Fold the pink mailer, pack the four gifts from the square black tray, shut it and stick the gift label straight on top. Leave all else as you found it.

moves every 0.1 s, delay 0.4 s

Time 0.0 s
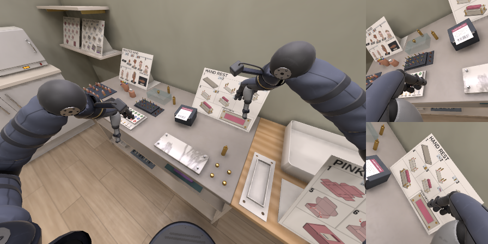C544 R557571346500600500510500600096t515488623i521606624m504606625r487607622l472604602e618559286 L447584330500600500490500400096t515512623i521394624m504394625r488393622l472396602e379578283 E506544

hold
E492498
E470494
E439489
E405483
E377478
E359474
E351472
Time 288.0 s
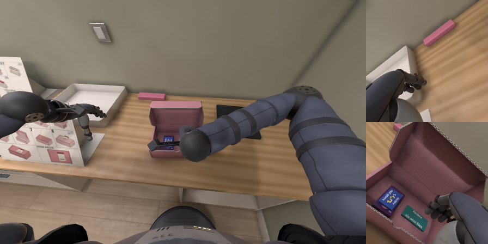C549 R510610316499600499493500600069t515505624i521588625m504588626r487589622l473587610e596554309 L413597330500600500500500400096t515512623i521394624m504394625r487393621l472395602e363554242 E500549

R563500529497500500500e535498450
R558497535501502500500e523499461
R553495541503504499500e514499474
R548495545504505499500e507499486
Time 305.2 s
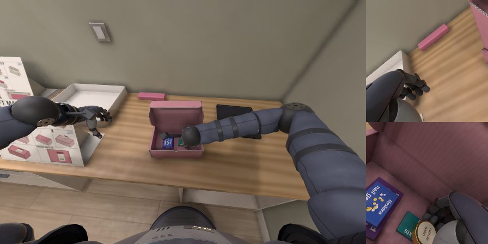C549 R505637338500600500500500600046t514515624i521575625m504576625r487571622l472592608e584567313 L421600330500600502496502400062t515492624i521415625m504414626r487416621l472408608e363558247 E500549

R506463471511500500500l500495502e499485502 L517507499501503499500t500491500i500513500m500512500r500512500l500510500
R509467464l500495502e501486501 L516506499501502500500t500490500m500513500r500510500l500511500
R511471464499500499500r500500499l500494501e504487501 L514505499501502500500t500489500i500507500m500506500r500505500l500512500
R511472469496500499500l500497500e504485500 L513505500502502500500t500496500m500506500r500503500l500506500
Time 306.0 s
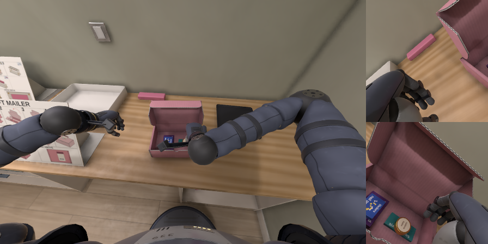C549 R510608320499598518500482598054t515512624i521581625m504581625r487582621l472585609e586555314 L435605330501600506488506401012t515467625i521441626m504439626r487440621l472437610e366566255 E500549

hold
hold
hold
hold
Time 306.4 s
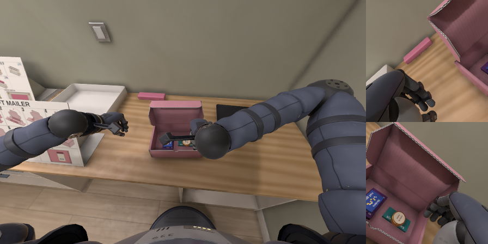C549 R512600317499599511499489599054t515512624i521581625m504581625r487582621l472584609e589548313 L437605329501600507486507401006t515464624i521443626m504442626r487441621l472440610e367568257 E500549

R501501500 L500499499
L500498498
L500498497
R501500500
hold
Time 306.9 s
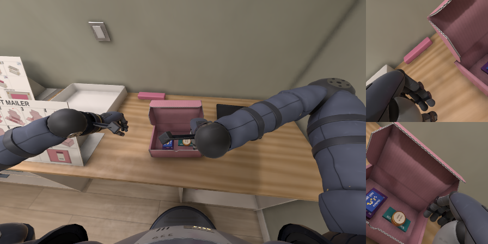C549 R512600317499599511499489599054t515512624i521581625m504581625r487582621l472584609e589548313 L437605329501600507486507401007t515464625i521443626m504442626r487442621l472440610e367568256 E500549

hold
hold
B496500500
B483500500
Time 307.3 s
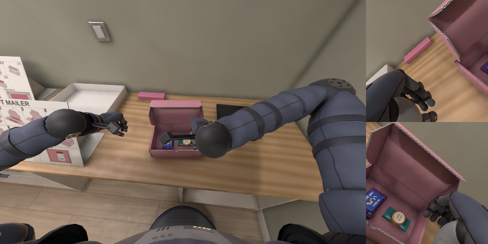C549 R513600317499599511500489599054t515512624i521581625m504581625r487582621l472584609e590548313 L437605329501600507486507401007t515464625i521443626m504442626r487442621l472440610e366568256 E500549

B468500500
B457500498
B455500497
B461500497
B476500498
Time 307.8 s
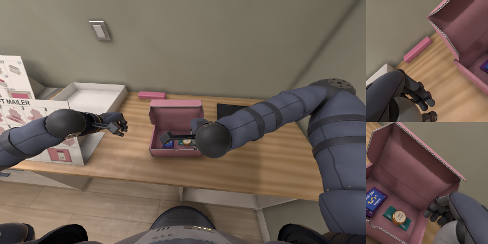C549 R513601316499599510499490599054t515512624i521581625m504581625r487582621l472584609e590548308 L437605328501600506486506401007t515464625i521443626m504442626r487442621l472440610e366567252 E500549

hold
hold
hold
hold
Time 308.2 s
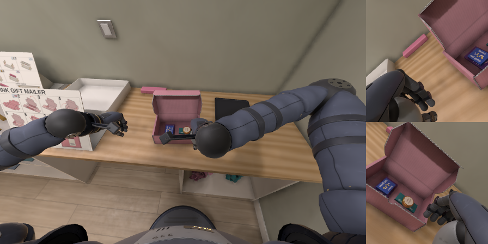C548 R513600318499599511500489599054t515512624i521581625m504581625r487582621l472584609e590548313 L437604329501600508486508401007t515464625i521443626m504442626r487442621l472440610e366568257 E500549

hold
hold
hold
hold
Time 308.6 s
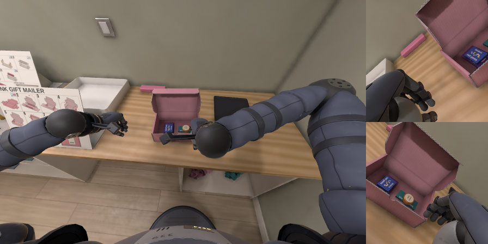C549 R513600317499599511499489599054t515512624i521581625m504581625r487582621l472584609e590548312 L437605328501600507486507401007t515464625i521443626m504442626r487442621l472440610e366568255 E500549

hold
hold
R501498505t500493500i500508500m500508500r500507500l501505500 L508506500502508499500
R501496513499500500500t500484500i500516500m500516500r500516500l500511498 L517514502505516499500
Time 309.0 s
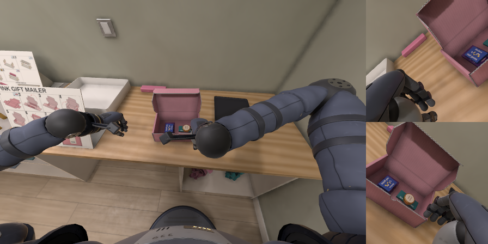C549 R513600317499599511500489599054t515512624i521581625m504581625r487582621l472584609e590548312 L437605329501600507486507401007t515464625i521443626m504442626r487442621l472440610e366568256 E500549

R502494518t500478499i500523499m500522500r500521500l500516495 L522519503507521498500
R502493519499500500500t500482499m500517500l500512495 L525520503508521497500
R502493520499500500500i500509499l500508496 L526522501509515496500
R502493520499500500500r500504500l499506497 L529523499512508494500
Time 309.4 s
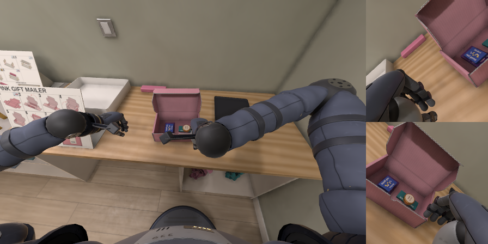C549 R513600318499599511500489599057t515511624i521582625m504583625r487584621l472585610e590548312 L439606329502600508482508402007t515464625i521443626m504442626r487442621l472440610e366568256 E500549

R501493518499500500500m500501500 L531523495515504492500
R501494515499500500500 L532522492518501491500
R501496511499500500500 L532521490520500490500
R501497508 L530520490520500489500
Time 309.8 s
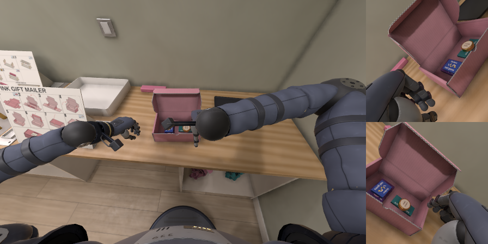C549 R514597327500600509499491600096t515488623i521606624m504606625r487604621l473601604e594546310 L451615330510597520456522413007t515464625i521443626m504442626r487442621l472440610e368575255 E500549

R501498504e500496499 L521515492514500492500
L509507496507499497500
R500500500
L500500501
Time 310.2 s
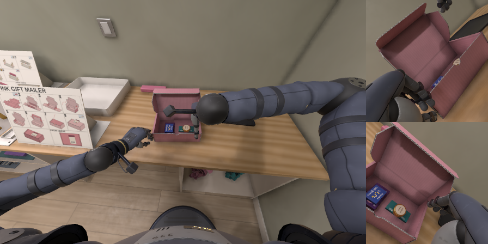C549 R514595333500600507499493600096t515488623i521606624m504606625r487607621l472604602e596546309 L465624328524587544459550424007t515464625i521443626m504442626r487442621l472440610e374593247 E500549

hold
R497490505499500500500 L504501500502499499500
R493474513498500500500 L510502500504496498500
R489460521498500500500 L515504500507494497500
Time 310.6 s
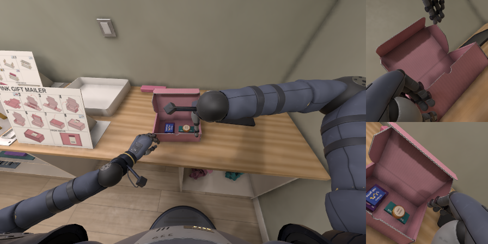C549 R514594334500600507499493600096t515488623i521606624m504606625r487607621l472604602e596545309 L469627327528581552463559428007t515464625i521443626m504442626r487442621l472440610e377598243 E500549

R487454525497500500500 L518506500508493497500
R485459529497500500500e482478504 L520507500509492497500e536536482
R485471532496500500500 L521506501509491496500e540535481
R483485540496500500500 L520506503509491496500
